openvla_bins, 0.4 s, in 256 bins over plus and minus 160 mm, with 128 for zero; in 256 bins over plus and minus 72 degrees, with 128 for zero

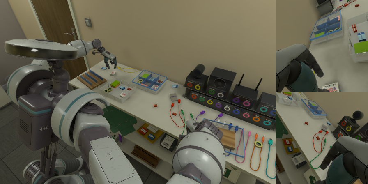R 274 251 886, 6 76 65, 10 -65 75, 19, tips 21 31 153, 23 86 155, 9 55 93. L -252 -240 1611, 4 76 65, -99 -4 11, 20, tips 21 -30 153, 22 -86 155, 9 -54 93. Base. Camera 943, -5 -76 -65

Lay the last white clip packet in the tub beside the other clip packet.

128 128 128 128 128 128 40 128 128 128 128 128 128 128 128 128 129 127 127 125 89 95 53 128 128 128 128 128 128 128 128 128 128 128 128
